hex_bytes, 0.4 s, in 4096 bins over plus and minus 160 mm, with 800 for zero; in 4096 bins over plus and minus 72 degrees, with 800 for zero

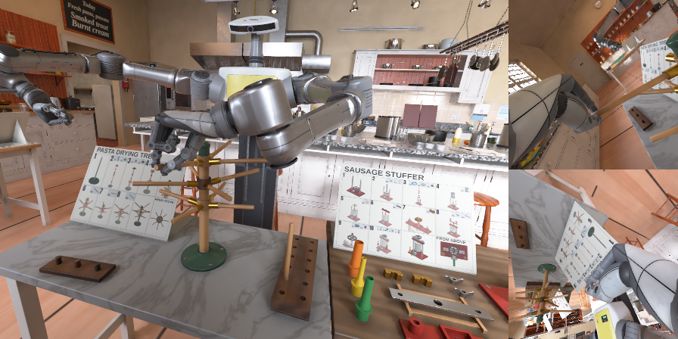R -633 90 821, 95 14 -28, 3 86 51, 0, tips 17 40 134, 20 53 135, 7 47 74, -11 45 66. L -174 127 446, -52 86 1, 83 50 -24, 0, tips 17 -40 134, 18 -62 135, 7 -48 68, -11 -46 60. Base. Camera 471, 2 27 96, 100 -6 0

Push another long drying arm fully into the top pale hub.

8058017FF800800800FFF8008008008017F480080080080080080080081A7FB808800800800FEC80D800800800800800800800800800800800800800800
